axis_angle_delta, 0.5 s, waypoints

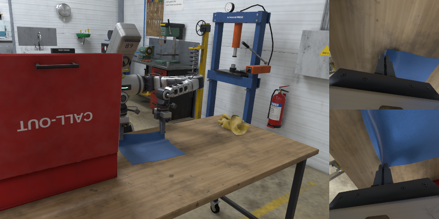R 329 -109 45, 3 0 -100, 100 -8 3, 3. L 352 125 44, 3 0 -100, 100 -8 3, 3. Base. Camera 1470 -650 573, -78 55 -28, 56 83 5

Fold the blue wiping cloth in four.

right position: 4.6 -0.4 4.7; rotation: 0.10 0.99 0.00 5.0; gripper: 0.0
left position: 4.8 -0.4 4.6; rotation: 0.04 1.00 0.01 4.8; gripper: 0.6
base: 0.0 0.0 0.0
